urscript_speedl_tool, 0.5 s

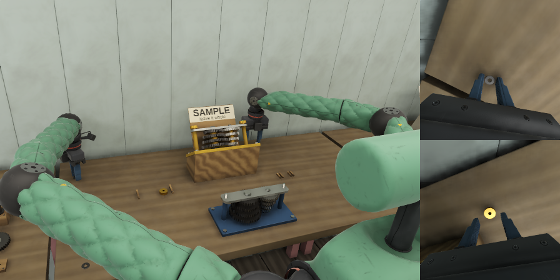R 229 714 1355, 0 100 0, 97 0 24, 47. L -465 756 1095, 0 100 0, 64 0 -77, 26. Base. Camera 768, 3 47 88, 100 -6 0

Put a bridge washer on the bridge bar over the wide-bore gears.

speedl(in_tool([0.001, -0.001, 0.001, 0.00, 0.00, 0.00]), a=5) # right
rq_move(146) # right
speedl(in_tool([0.008, 0.010, -0.032, 0.00, 0.00, 0.00]), a=5) # left
rq_move(255) # left
set_base([0.000, 0.000, 0.000])
